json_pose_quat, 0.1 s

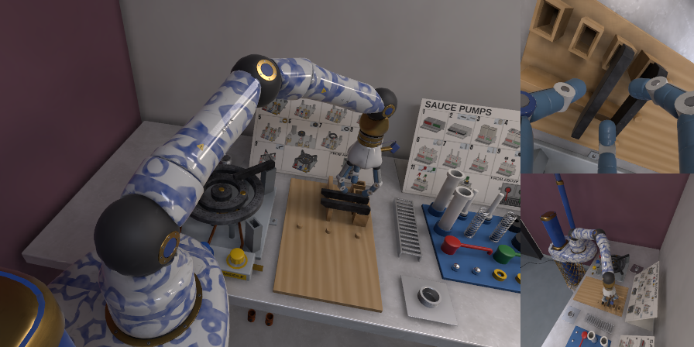R 526 -368 109, -1 0 -100, -100 0 1, 46, tips 0 -31 147, 26 16 147, -27 16 147. Base. Camera -219 -205 701, 77 11 -62, 19 -98 6
{"arm": {"position": [0.526, -0.368, 0.109], "rotation": [0.003, 0.709, -0.706, -0.001], "gripper": 0.046, "thumb": [0.000, -0.031, 0.147], "index": [0.026, 0.016, 0.147], "middle": [-0.027, 0.016, 0.147]}, "base": [0.000, 0.000, 0.000]}

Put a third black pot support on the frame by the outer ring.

{"arm": {"position": [0.528, -0.365, 0.098], "rotation": [0.003, 0.712, -0.702, 0.005], "gripper": 0.050, "thumb": [0.000, -0.033, 0.147], "index": [0.028, 0.017, 0.147], "middle": [-0.029, 0.017, 0.147]}}
